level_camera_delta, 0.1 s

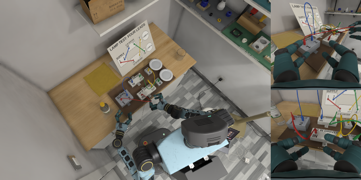R 124 1132 357, -70 42 57, 63 -2 78, 36, tips 19 -26 110, 19 26 110, -19 26 110, -19 -26 110. L -73 1131 245, 20 15 97, 98 -2 -20, 66, tips 19 41 131, 19 -41 131, -19 -25 131, -19 26 131. Base. Camera 1260, 0 94 35, 100 0 0

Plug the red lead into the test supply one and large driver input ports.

R501498499500500501499t500502498i500500500m500501500r500500500 L501500499500500500501t500499500i500500500m500500499r500500500 B500500500
